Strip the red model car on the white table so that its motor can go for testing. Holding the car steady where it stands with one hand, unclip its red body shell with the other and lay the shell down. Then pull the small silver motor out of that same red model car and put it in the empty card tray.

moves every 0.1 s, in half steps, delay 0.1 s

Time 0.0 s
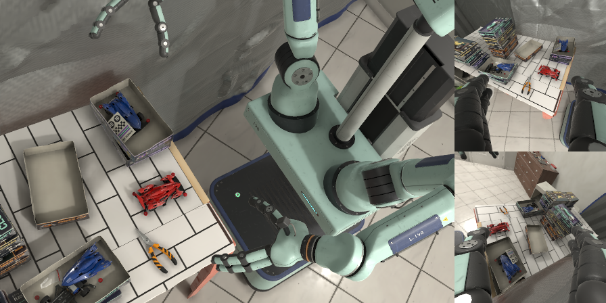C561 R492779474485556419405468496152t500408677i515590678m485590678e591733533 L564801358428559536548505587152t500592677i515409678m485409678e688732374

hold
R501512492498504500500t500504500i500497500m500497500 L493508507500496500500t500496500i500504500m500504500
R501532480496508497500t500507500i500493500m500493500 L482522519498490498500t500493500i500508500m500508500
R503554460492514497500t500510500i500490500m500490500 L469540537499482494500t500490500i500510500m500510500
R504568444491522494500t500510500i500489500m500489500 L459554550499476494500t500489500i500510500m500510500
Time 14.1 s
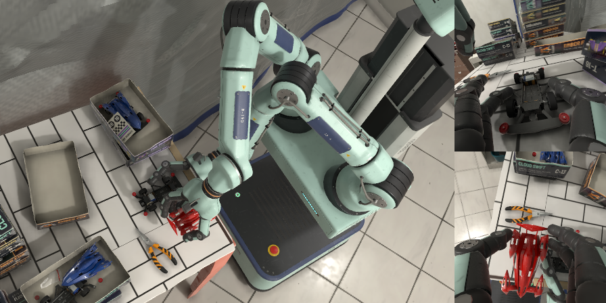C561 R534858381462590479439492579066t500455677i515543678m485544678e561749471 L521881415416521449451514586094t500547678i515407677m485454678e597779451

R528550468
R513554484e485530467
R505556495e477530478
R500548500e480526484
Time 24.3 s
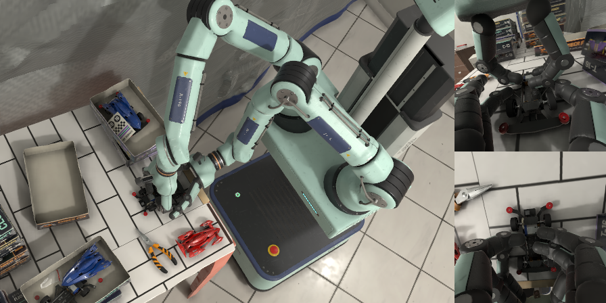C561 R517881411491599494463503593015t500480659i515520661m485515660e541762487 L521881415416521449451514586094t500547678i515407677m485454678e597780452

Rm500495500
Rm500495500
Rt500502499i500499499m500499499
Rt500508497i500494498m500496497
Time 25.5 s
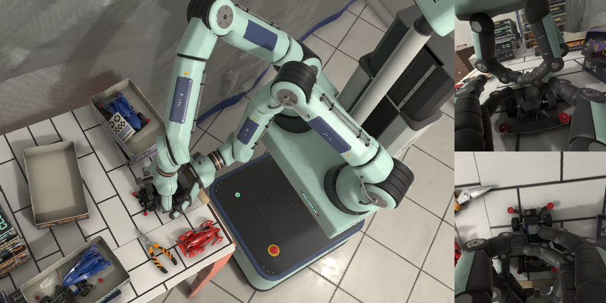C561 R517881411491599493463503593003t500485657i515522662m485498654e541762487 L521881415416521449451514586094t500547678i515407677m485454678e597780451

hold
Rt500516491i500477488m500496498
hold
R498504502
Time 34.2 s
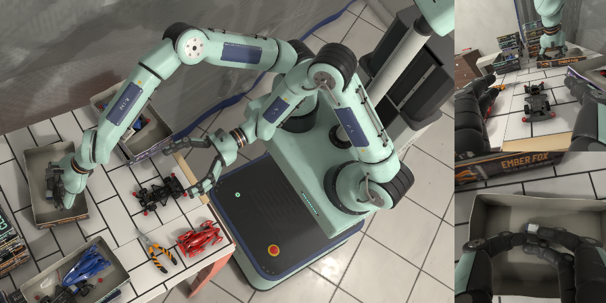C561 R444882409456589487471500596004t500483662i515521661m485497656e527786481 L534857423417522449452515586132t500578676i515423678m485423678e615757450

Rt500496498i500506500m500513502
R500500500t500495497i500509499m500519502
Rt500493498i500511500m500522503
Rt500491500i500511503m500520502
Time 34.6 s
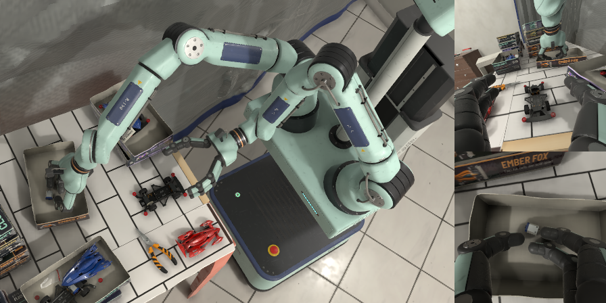C561 R444882409456589487471500596019t500478660i515527660m485511658e527786481 L534857423417522449452515586132t500578676i515423678m485423678e615757450

Rt500493500m500514501
Ri500503501
Rt500499499i500500498m500504500
Ri500498497
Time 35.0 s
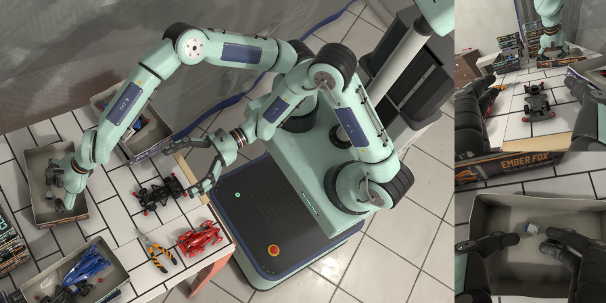C561 R444882409456589487471500596039t500470659i515536663m485527660e527786481 L534857423417522449452515586132t500578676i515423678m485423678e615757450

Ri500498498
Ri500498499
Ri500497500
R500498500i500497500
R500478500499500506500i500497500
R502456500496500511500i500497500
R506438501495500517500
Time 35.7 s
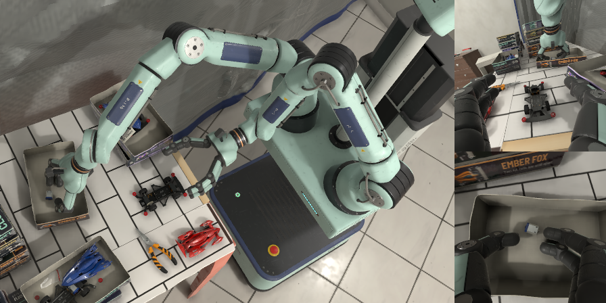C561 R444881409455588486471500596037t500470659i515531660m485529660e528785482 L533857423417522449452515586132t500578676i515423678m485423678e615757450

R510434504495500519500
R517432505494500521500i500499500
R529432507494500523500
R543432511492500523500
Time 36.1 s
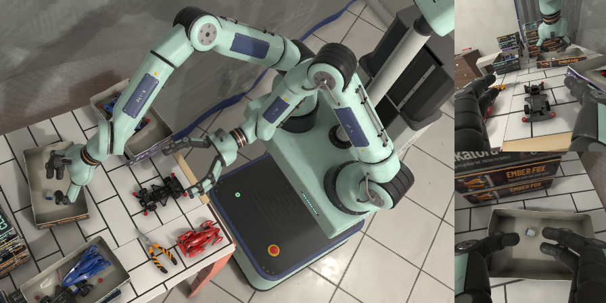C561 R446867409443580483471500596036t500470659i515529660m485529660e535771484 L534857423417522449451515586132t500578676i515423678m485423678e615757450

R552436515492500523500
R546448516495500519500
R535462510495502515500
R517480505
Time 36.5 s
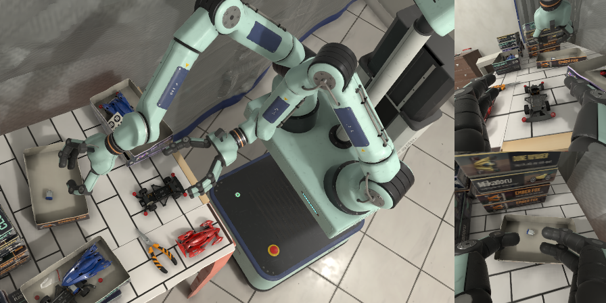C561 R455853412430568479471500596036t500470659i515529660m485529660e546756487 L534857423417522449451515586132t500578676i515423678m485423678e615757450

R506494501500500502500
hold
hold
hold
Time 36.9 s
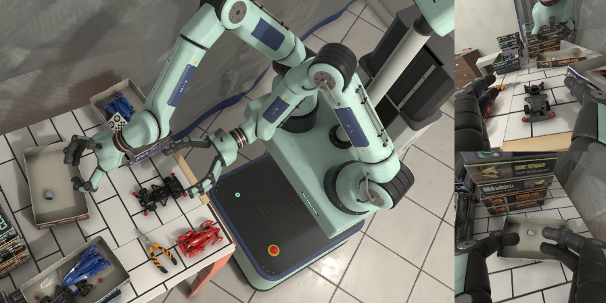C561 R457850413428566478471500596036t500470659i515529660m485529660e548754488 L534857423417522449452515586132t500578676i515423678m485423678e615757450

hold
hold
hold
hold
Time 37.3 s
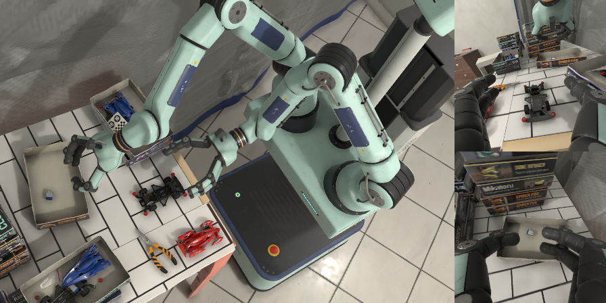C561 R457850413428566478471500596036t500470659i515529660m485529660e548754488 L534857423417522449452515586132t500578676i515423678m485423678e615757450

hold
hold
hold
hold
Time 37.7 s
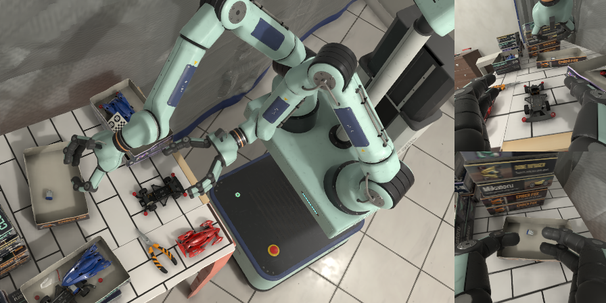C561 R457850413428566478471500596036t500470659i515529660m485529660e548754488 L534857423417522449452515586132t500578676i515423678m485423678e615757450

done
